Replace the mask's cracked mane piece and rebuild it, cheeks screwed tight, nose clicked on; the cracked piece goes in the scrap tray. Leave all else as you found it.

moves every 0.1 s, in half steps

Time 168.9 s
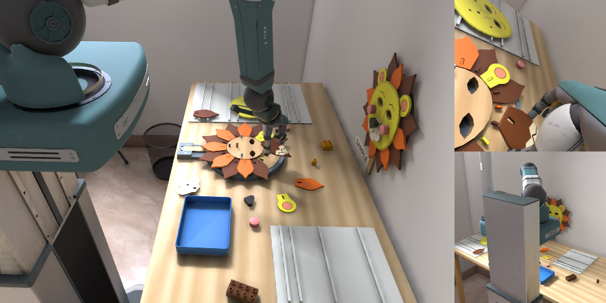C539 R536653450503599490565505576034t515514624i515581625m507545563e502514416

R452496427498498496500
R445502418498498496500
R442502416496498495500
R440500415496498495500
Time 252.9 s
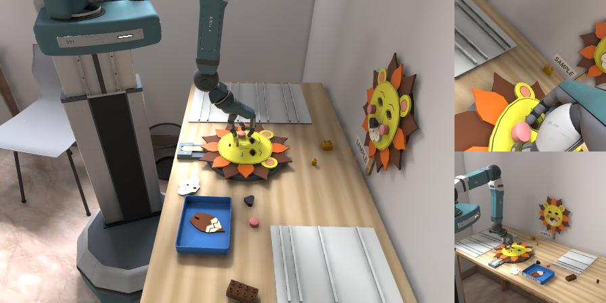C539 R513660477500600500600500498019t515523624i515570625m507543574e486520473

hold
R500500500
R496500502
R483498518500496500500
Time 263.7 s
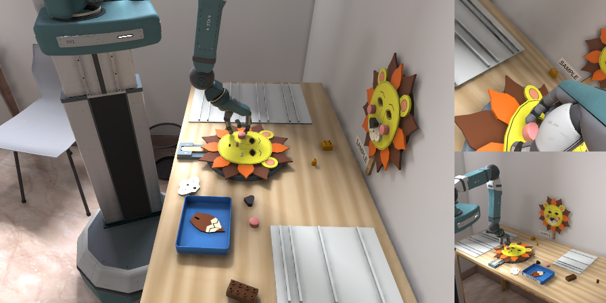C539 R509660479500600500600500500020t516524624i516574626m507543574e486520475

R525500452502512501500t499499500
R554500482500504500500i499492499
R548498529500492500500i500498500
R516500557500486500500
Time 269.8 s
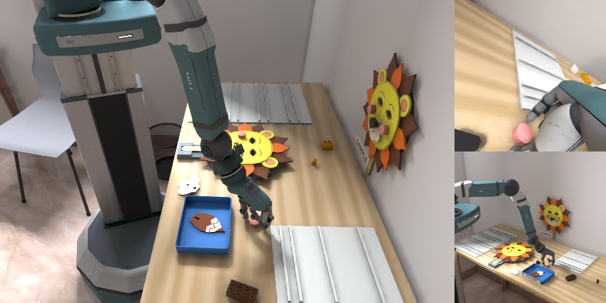C539 R519669391500600500579500439025t515519624i515575625m507543574e470533423

hold
Rt500505500
Rt500504500i500496500
Rt500504500
Ri500497500
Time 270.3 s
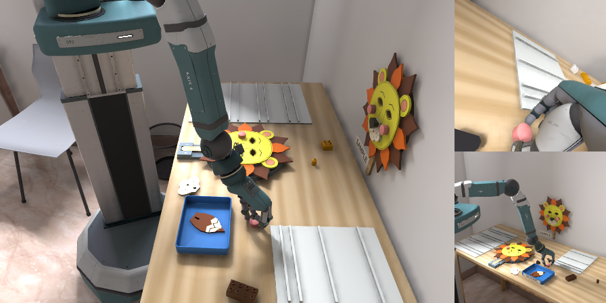C539 R519669391500600500579500439017t515525624i515570625m507543574e470533423

Rt500504500i500496500
Rt500504500
Rt500504500i500496500
Rt500501500i500498500
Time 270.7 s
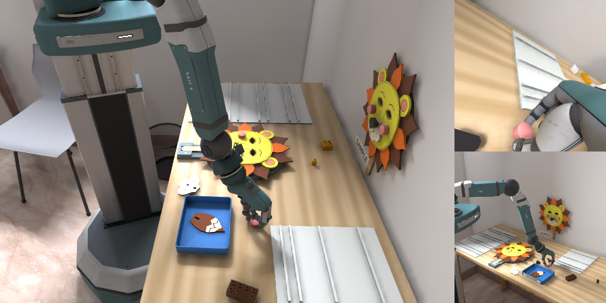C539 R519669391500600500579500439012t515528625i515567625m507543574e470533423

Rt500505499i501495499m500500498
Rt500509497i501491497m500500497
R500498500t501509497m500500497
R500490500t501510497i501490497m500500497
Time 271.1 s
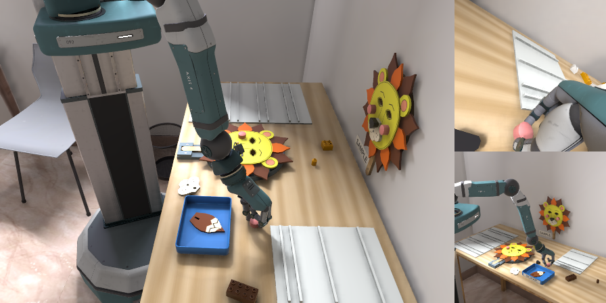C539 R519669391500600500579500439010t515529624i515565625m507543571e470533423

R500482500i501491498m500500497
R500474500m500500497
R500472500m500500497
R500482500
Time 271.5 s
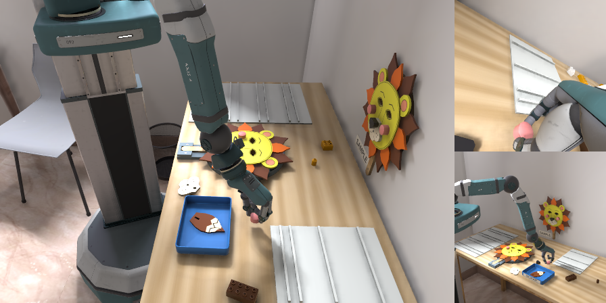C539 R519664391500600500579500439010t515530624i515565625m507544568e470529423

Rm500500497
hold
Rm500500497
R498494499
R500474500
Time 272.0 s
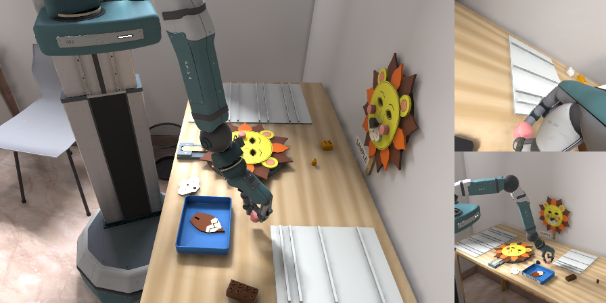C539 R518663391500600500579500439010t515530624i515565625m507544564e470528423

R501452507m500501499
R504448532500494500500
R507458564500488500500
R508476587500484500500
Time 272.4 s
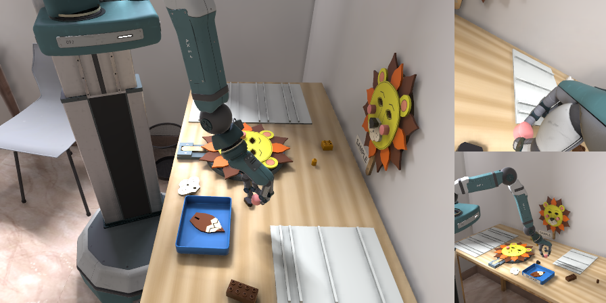C539 R519654397500600500582500442010t515530624i515565625m507545563e470518427

R506490602500482500500
R501498607500480500500
R498500609502480501500
R495500610502480501500
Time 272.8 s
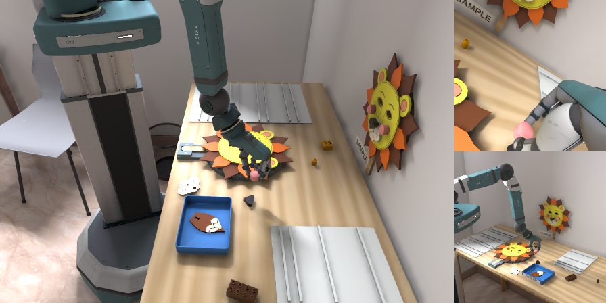C539 R519653421500600500590500456010t515530624i515565625m507545563e475514437

R490500610500480500500
R481500609500480500500
R479500605500480500500
R478500596500482500500
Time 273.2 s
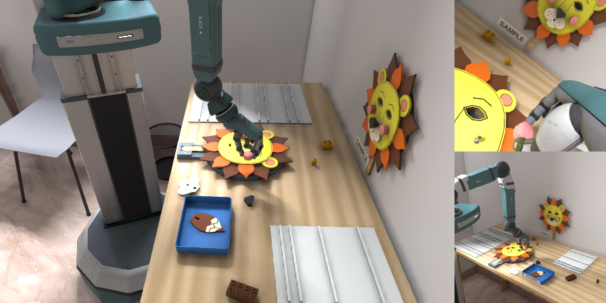C539 R515653442500600500595500469010t515530624i515565625m507545563e479512448

R478502582500484500500
R484514556502488501500
R492524530
R496520511
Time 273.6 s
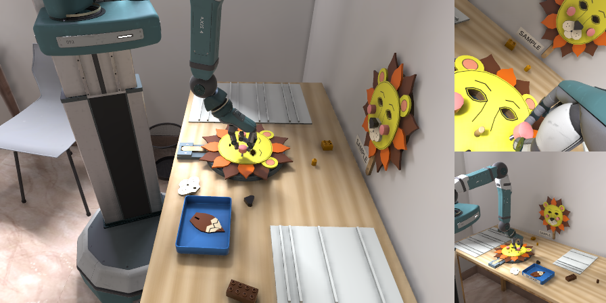C539 R512656452500600500597500476010t515530624i515565625m507545563e482514455

R500508504
hold
hold
R499504502499498497500
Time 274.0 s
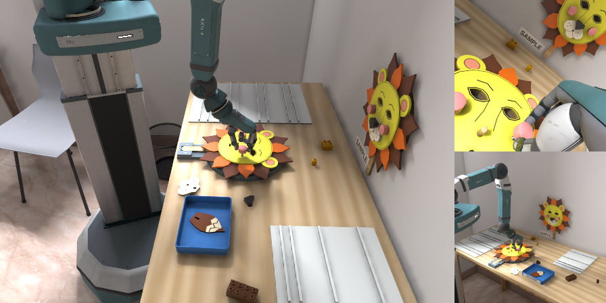C539 R512656452500600500597500476010t515530624i515565625m507545563e482515455

R499508502498496496500
R497508501
R500506500
R501504498
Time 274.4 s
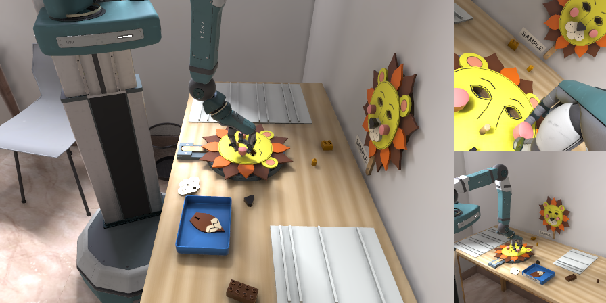C539 R512658452501600499597499477010t515530624i515565625m507545563e483517455

R500504500
R498504499
R498504499
hold
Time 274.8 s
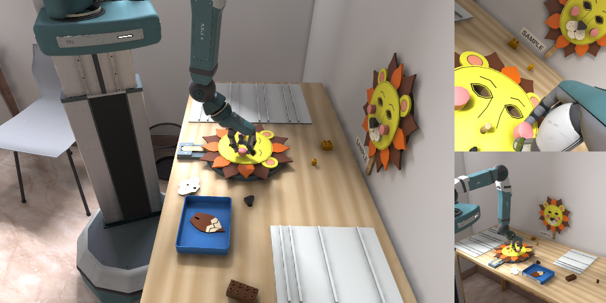C539 R512659452501600499597499477010t515530624i515565625m507545563e483518455

R500502500
hold
hold
R500502500t500507499i501492499
R501504498t500502500i500497500
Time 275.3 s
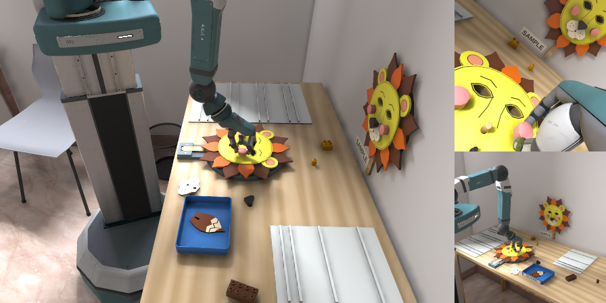C539 R512659452501600499597499477010t515529624i515566625m507545563e483519455

R501504498502502501500t500499500i500501500
R502502497t500497500i500503500
R502500497502502501500
Ri500502500
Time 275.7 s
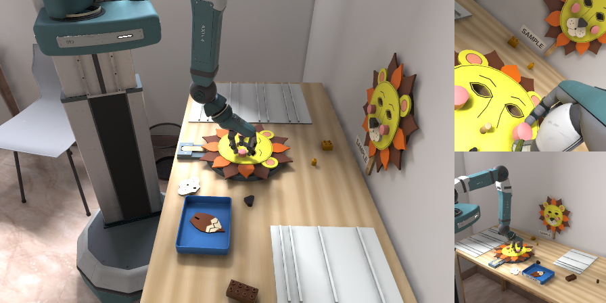C539 R512660452501600500597499476015t515526624i515568625m507545563e483519455

hold
hold
R488502521500496500500t500501499
R476504530500494500500
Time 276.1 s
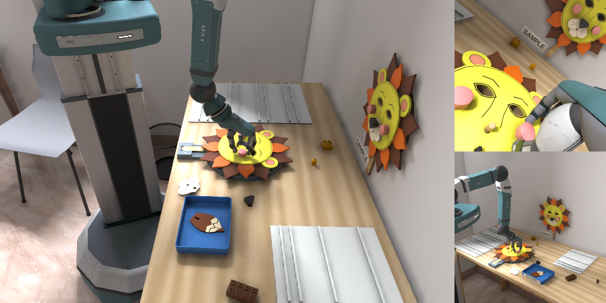C539 R511660454500600500597500478016t515526624i515570626m507545563e483519456

R473504499500502500500t500499500m500499502
R482502455499512502500
R515502449501512503500i500494499m500500502
R548502472502504501500i500492498
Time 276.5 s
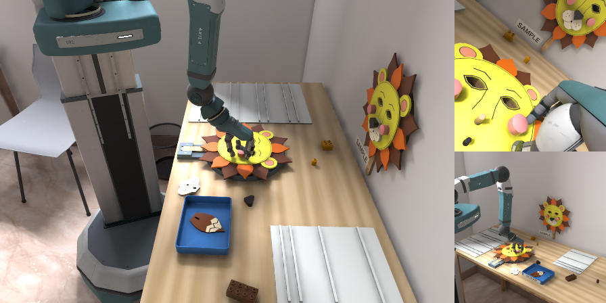C539 R512660448500600501596500473017t515525624i515569625m507544565e483520452

R552500518500492500500i500498499m500500503
R529498554498486499500t500499500i500501500m500499505
R486498549498488499500t506505500
R454498524t509510500
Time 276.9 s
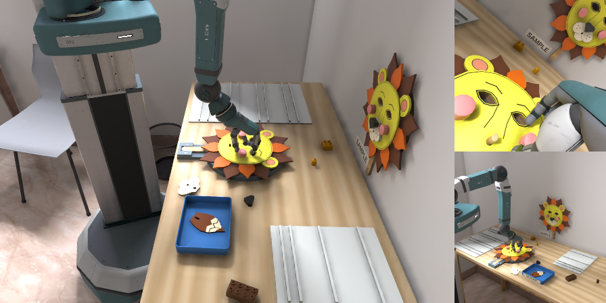C539 R513660456500600500598500480019t514522624i515569625m507543570e484520458

R446500481500508500500m500500502
R471500446501516498500t500501500m499500502
R514502448502514501500t499499500m499500502
R548500472502504501500
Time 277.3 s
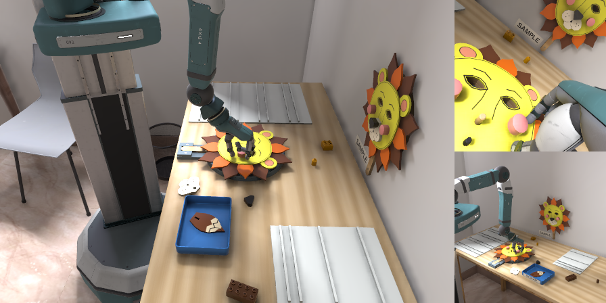C539 R512660448500600501596500472017t516524624i515571625m506543572e483520452

R552498518500492500500m500501502
R529500554500484500500
R487498550
R453498526t507510499i500500501
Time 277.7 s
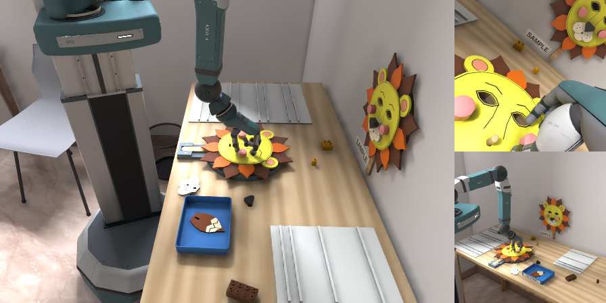C539 R514660456500600500598500479020t514522625i515570625m506544573e484519458

R446500481500508500500
R469500445500514500500t500501500
R514502448500512500500i499497499
R550502473500504500500i500494498
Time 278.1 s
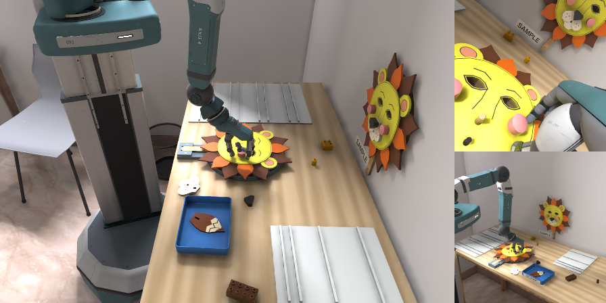C539 R512660448500600500596500473018t515524624i515571626m506544573e483520452

R554500519500492500500i500498499m500500501
R528498553500486500500
R486498549500488500500t505505500
R454498524500496500500t507510499
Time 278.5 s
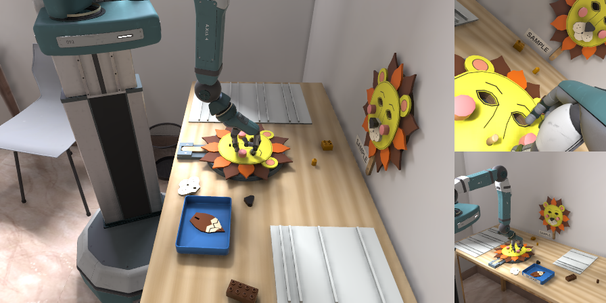C539 R514660456499600500598501480020t514522625i515570625m506544574e484519458

R446500481500508500500
R471500446501516498500t501501500
R514502448t499499500
R548500472
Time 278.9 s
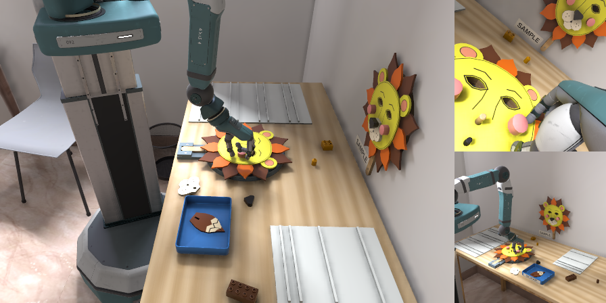C539 R510660449500600500596500473019t516524624i515572625m506544574e483520452

R552498518500492500500
R528500553500486500500
R487498550500488500500t505505500
R453498526500496500500t507510500
